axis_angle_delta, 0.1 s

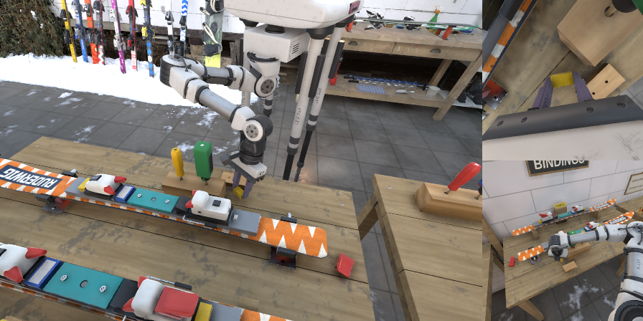R 647 187 46, 25 -6 -97, -21 -98 0, 39. Base. Camera 1037 445 604, -61 -41 -67, -58 82 3

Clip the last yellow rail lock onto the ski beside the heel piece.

position: 0.7 1.2 5.2; rotation: 0.00 0.00 -1.00 7.5; gripper: 0.0
